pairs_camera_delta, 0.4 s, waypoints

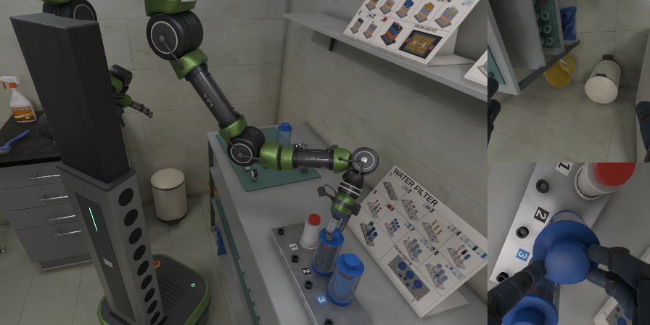R 277 209 912, -5 80 59, 64 -43 63, 37, tips 0 -29 145, 12 26 146, -12 23 146. L -516 -207 1430, 31 60 74, -94 32 13, 126, tips 0 75 145, 12 -74 147, -12 -74 147. Base. Camera 883, 4 -83 -56

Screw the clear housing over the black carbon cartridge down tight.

R: position x=-1 y=-2 z=+3 rotation rx=+1.4 ry=-23.6 rz=-15.6 grip=+12 thumb thumb_x=+0 thumb_y=-5 thumb_z=+0 index index_x=+0 index_y=+7 index_z=+0 middle middle_x=+0 middle_y=+8 middle_z=+0 | L: position x=+0 y=+0 z=+0 | base forward=+0 left=+0 turn_left=+0.0
